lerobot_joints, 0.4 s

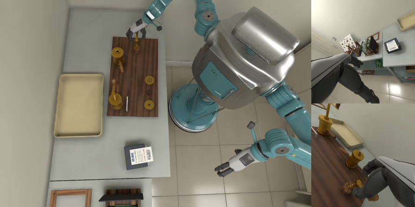R joints 93 129 -99 138 56 -48 50, 280 -503 136, 5 5 -100, 88 -47 2, 50, tips 15 14 125, 21 79 126, 4 78 126. L joints 129 69 -91 126 85 -86 57, 441 279 337, 0 0 -100, -100 0 0, 96, tips 15 12 123, 21 -106 124, 4 -106 125. Torso joints 296. Base. Camera 725 49 1142, -25 -17 -95, -76 65 9
{"right_j1.pos": 92.8, "right_j2.pos": 129.5, "right_j3.pos": -99.1, "right_j4.pos": 138.0, "right_j5.pos": 56.4, "right_j6.pos": -48.5, "right_j7.pos": 50.2, "right_grip.pos": 52, "right_thumb_x.pos": 15.1, "right_thumb_y.pos": 13.8, "right_thumb_z.pos": 124.6, "right_index_x.pos": 21.1, "right_index_y.pos": 79.3, "right_index_z.pos": 125.6, "right_middle_x.pos": 3.9, "right_middle_y.pos": 78.2, "right_middle_z.pos": 125.6, "left_j1.pos": 129.1, "left_j2.pos": 68.9, "left_j3.pos": -91.1, "left_j4.pos": 125.8, "left_j5.pos": 84.7, "left_j6.pos": -86.1, "left_j7.pos": 57.2, "left_grip.pos": 100, "left_thumb_x.pos": 15.2, "left_thumb_y.pos": 12.0, "left_thumb_z.pos": 123.1, "left_index_x.pos": 21.2, "left_index_y.pos": -105.7, "left_index_z.pos": 124.2, "left_middle_x.pos": 4.1, "left_middle_y.pos": -106.2, "left_middle_z.pos": 125.3, "t1.pos": 295.9, "forward.pos": 0.0, "left.pos": 0.0, "turn_left.pos": 0.0}

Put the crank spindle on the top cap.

{"right_j1.pos": 93.3, "right_j2.pos": 128.6, "right_j3.pos": -103.6, "right_j4.pos": 137.1, "right_j5.pos": 51.8, "right_j6.pos": -46.2, "right_j7.pos": 52.4, "right_grip.pos": 40, "right_thumb_x.pos": 15.2, "right_thumb_y.pos": 18.9, "right_thumb_z.pos": 124.6, "right_index_x.pos": 21.1, "right_index_y.pos": 71.8, "right_index_z.pos": 125.7, "right_middle_x.pos": 4.0, "right_middle_y.pos": 74.4, "right_middle_z.pos": 125.6, "left_j1.pos": 129.1, "left_j2.pos": 68.9, "left_j3.pos": -91.1, "left_j4.pos": 125.8, "left_j5.pos": 84.7, "left_j6.pos": -86.1, "left_j7.pos": 57.2, "left_grip.pos": 100, "left_thumb_x.pos": 15.2, "left_thumb_y.pos": 12.0, "left_thumb_z.pos": 123.1, "left_index_x.pos": 21.2, "left_index_y.pos": -105.7, "left_index_z.pos": 124.2, "left_middle_x.pos": 4.1, "left_middle_y.pos": -106.2, "left_middle_z.pos": 125.3, "t1.pos": 295.9, "forward.pos": 0.0, "left.pos": 0.0, "turn_left.pos": 0.0}
